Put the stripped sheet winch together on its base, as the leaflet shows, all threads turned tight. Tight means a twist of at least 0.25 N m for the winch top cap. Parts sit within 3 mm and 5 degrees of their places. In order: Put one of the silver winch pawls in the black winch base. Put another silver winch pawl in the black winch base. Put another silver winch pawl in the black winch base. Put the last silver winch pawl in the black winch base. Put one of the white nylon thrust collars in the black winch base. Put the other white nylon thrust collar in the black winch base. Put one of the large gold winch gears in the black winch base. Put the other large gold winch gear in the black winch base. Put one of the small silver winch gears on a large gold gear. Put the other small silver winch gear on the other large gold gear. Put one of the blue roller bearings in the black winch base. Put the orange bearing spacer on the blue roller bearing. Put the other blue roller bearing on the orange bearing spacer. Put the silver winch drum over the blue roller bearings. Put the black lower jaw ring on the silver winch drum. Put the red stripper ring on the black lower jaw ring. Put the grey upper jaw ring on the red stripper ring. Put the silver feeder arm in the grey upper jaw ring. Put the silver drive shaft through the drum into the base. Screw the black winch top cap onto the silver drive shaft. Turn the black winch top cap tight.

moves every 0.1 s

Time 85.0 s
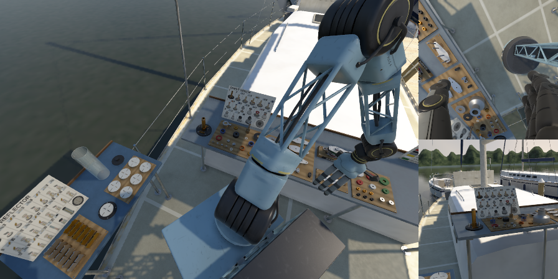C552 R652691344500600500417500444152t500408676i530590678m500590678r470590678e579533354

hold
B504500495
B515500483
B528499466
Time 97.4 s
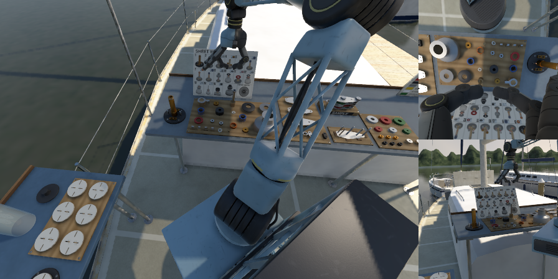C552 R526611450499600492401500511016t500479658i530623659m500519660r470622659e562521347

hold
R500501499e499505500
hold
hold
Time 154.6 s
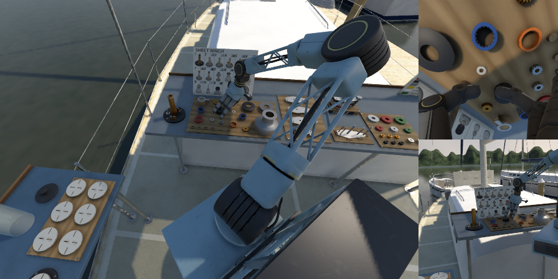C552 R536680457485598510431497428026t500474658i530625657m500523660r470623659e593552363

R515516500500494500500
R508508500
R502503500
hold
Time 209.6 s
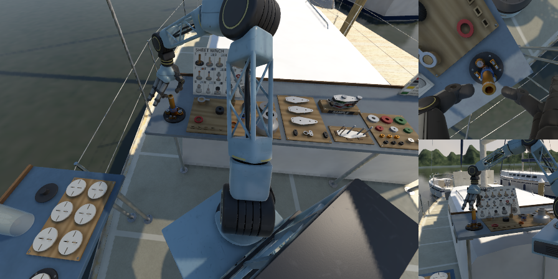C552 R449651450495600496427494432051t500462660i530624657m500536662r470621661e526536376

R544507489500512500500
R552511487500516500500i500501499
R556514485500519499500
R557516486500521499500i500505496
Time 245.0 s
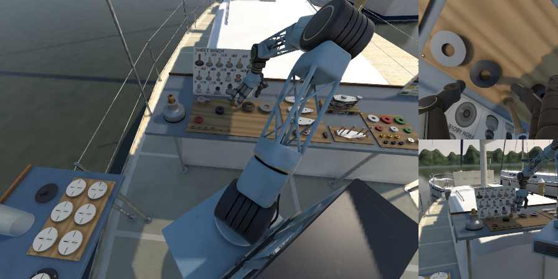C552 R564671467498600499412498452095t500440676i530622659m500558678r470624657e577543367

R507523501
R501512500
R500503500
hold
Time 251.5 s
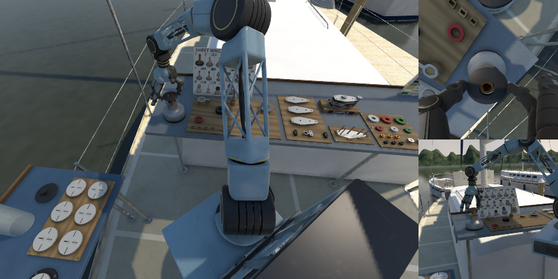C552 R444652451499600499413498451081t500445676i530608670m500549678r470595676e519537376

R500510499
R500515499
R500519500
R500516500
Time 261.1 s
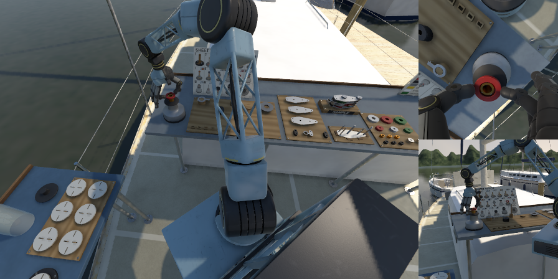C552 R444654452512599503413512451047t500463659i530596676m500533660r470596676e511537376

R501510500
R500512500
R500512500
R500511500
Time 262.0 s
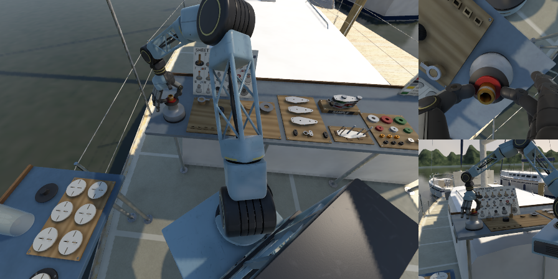C552 R444661452512599502413512451047t500463659i530596676m500533660r470596676e510540378

R500499500t500502499m500498500
R500498500t500500501i500501500m500501500r500501500
R500496499t500499501i500501500r500501500
R500488499t500499502
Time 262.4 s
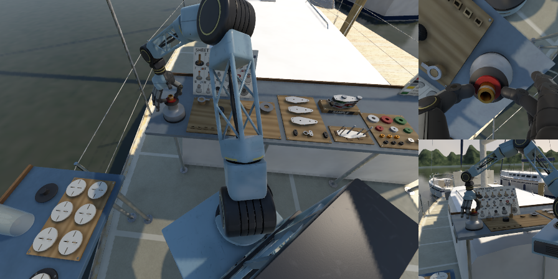C552 R444659451512599502413512451049t500462660i530596676m500534660r470596676e511539378

R500480500t500498503m500501501
R502474500t500495507i500514492m500506507r500514492
R506473501t500493511i500520488m500504510r500519489
R516476501t500491512i500520487m500509514r500519488
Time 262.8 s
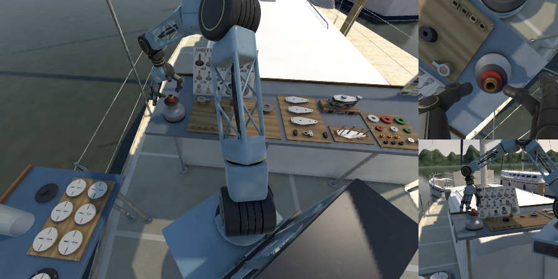C552 R446650452512599503413512451059t500457667i530608670m500539667r470607670e512535374

R528482502t500491508i500515489m500506509r500514490
R543489504499500501500t500490504i500509492m500512506r500510492
R554494505t500490501i500506495m500512503r500507494
R560499505500500501500t500492500m500511502e535489489
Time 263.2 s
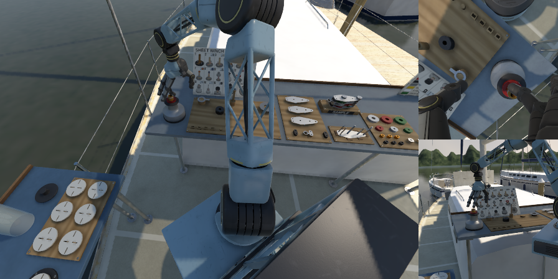C552 R466644453511599502413510451088t500443676i530624658m500554678r470623658e522530369

R562502505500500501500r500502498
R562505505499500502500t500498500m500503500
R562507505
R562509506499500501500r500501500
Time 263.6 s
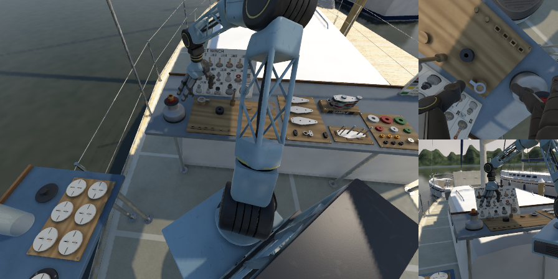C552 R493647455508600502413508451095t500440676i530624657m500558678r470624657e537527364

R561510506500501501500
R561511505500501502500
R561511504500500502500
R561513505499500502500e532507497
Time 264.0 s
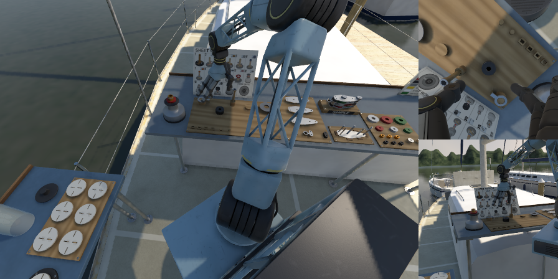C552 R519652458505600501413505451095t500440676i530624657m500558678r470625657e549527362

R561514505e533509499
R561515506500500501500
R560515505500500501500
R560516505500500501500
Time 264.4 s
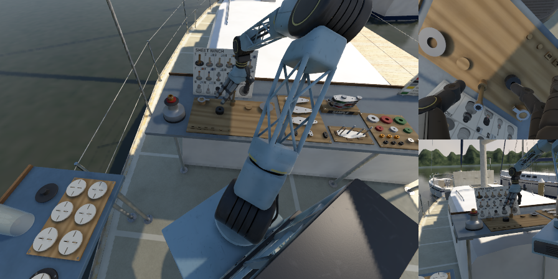C552 R542657460503600500413503451095t500440676i530624657m500558678r470625657e563531361

R560516505500500502500
R560517505
R559518505500501501500
R556518505
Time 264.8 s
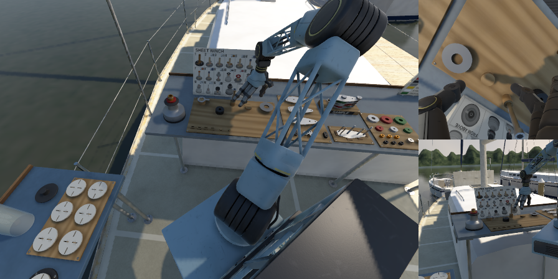C552 R572666462500600500413500451096t500440676i530624657m500558678r470625657e576538362

R553518504500500501500
R546517503
R539516503e522518502
R529514503500500500500
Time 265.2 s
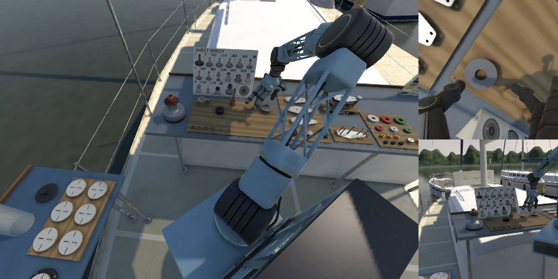C552 R591673464498600499413498451096t500440676i530624657m500558678r470625657e587546363

R521513502
R510508501
R502502500
hold
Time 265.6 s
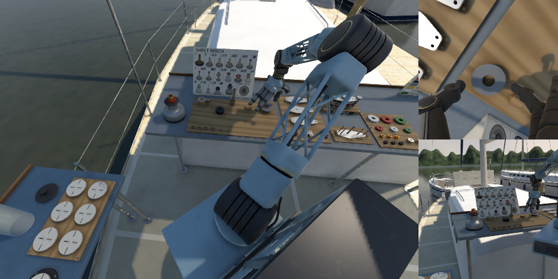C552 R595676464498600499413498451096t500440676i530624657m500559678r470625657e590550364

hold
R498507500
R497513500
R498516500
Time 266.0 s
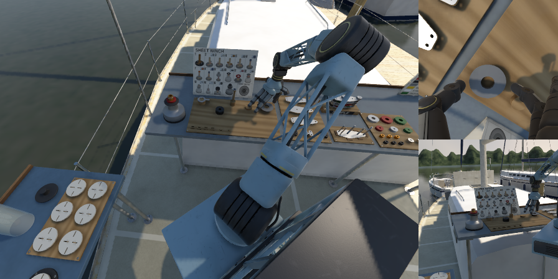C552 R594680464498600499413498451096t500440676i530624657m500559678r470625657e590551365

R499514500
R500510500
R500506500
hold
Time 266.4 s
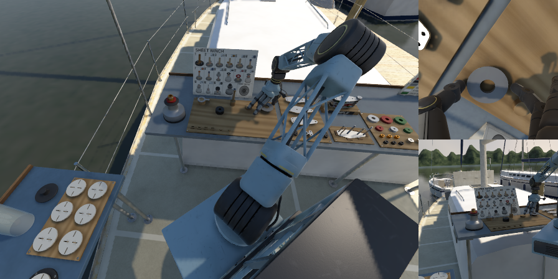C552 R594684464498600499413498451096t500440676i530624657m500559678r470625657e591553367

hold
R500500500
hold
Rt500502500m500499500
Rt500505500m500496500
hold
Rm500495500
Rm500495500
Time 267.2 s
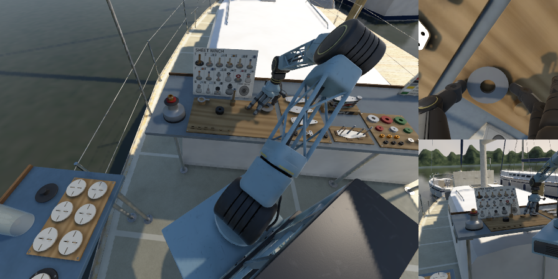C552 R594684464498600499413498451088t500444676i530624657m500555678r470625657e591553367

Rt500502500m500495500
Rt500503500m500495500
Rt500499500m500499500
Rt500503500i500499501m500495500r500499501
Rt500506500i500495504m500491499r500496504
Rt500509500i500493506m500487499r500492507
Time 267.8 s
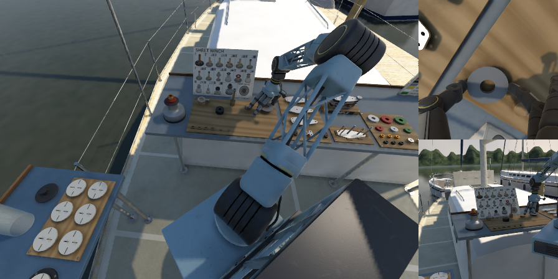C552 R594684464498600499413498451083t500444676i530623659m500550678r470624658e591553367

R500497500i500492506r500491507
R500494500t500509499i500492506m500487498r500492507
R499486499i500492506r500492506
R497478499i500492505m500487499r500492505
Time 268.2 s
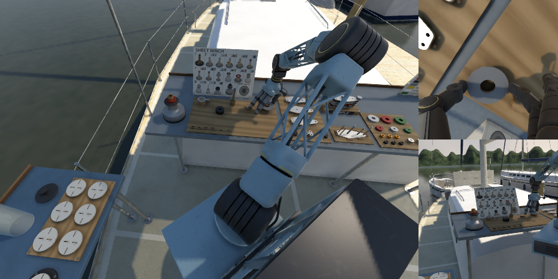C552 R593680464499600499413498451081t500445676i530612667m500550678r470612668e590552366

R489469499i500492505r500492505
R479465499i500492505r500494504
R465463497i500492505r500493504
R454465496i500492504r500495503
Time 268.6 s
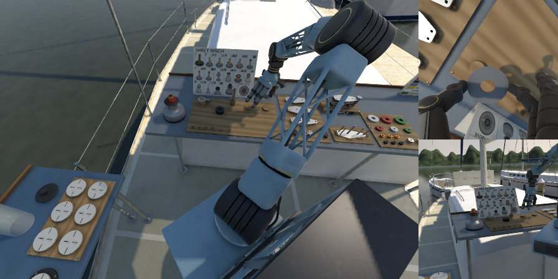C552 R582665463499600500413499451081t500446676i530602673m500550678r470602673e584543362

R446470496
R442475495
R441479495i500497501r500499500e476484496
R440482495
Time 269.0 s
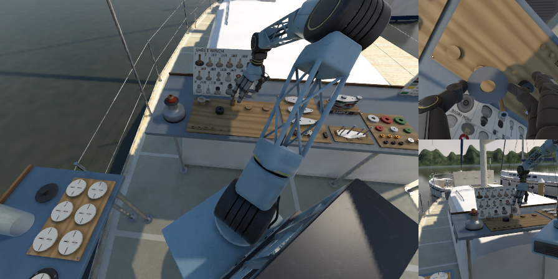C552 R557654461499600500413499451081t500446676i530596676m500550678r470600674e572533359

R439485495
R438487495r500497501
R438488495
R438490495r500496502
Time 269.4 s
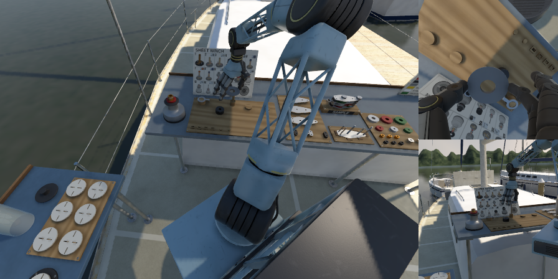C552 R530649459499600500413499451081t500446676i530595676m500551678r470597675e560528359

R438491495
R438492494
R438493495e478500508
R437494495
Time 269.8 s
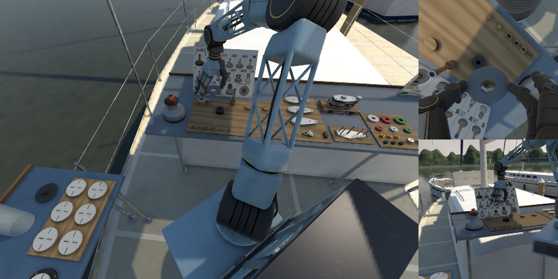C552 R503645457499600499413499451081t500446676i530595676m500550678r470595676e549527362

R438496495
R437497495
R437497495
R438499495500500501500
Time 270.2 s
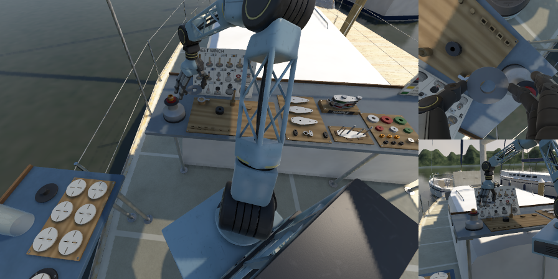C552 R476644455499600499413499451081t500446676i530595676m500550678r470595676e537528366

R440500495
R444501495
R450503496
R458504496
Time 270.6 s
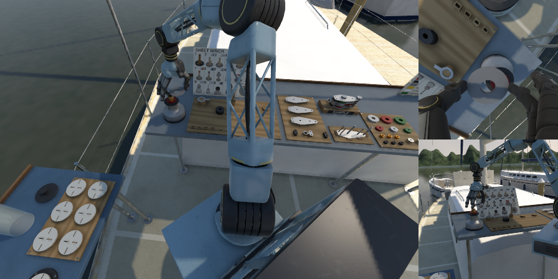C552 R455645453499600499413498451081t500446676i530595676m500550678r470595676e524532371

R468505497e486509510
R478507498e491509509
R489505500
R496502500
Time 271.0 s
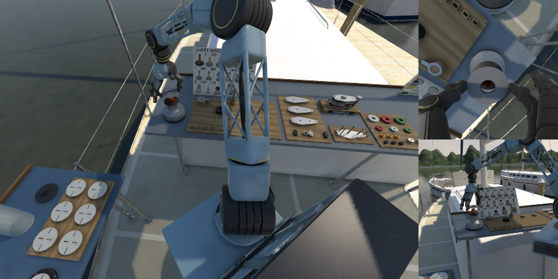C552 R444648452499600499413498451081t500446676i530595676m500550678r470595676e519535374

hold
hold
hold
hold
R501504499
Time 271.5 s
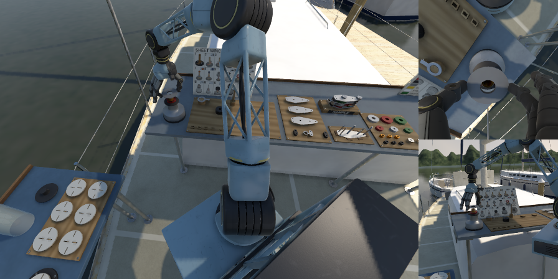C552 R444648452498600499413498451081t500446676i530595676m500550678r470595676e519535375

R501509498
R501509499
R500507500
R500508500
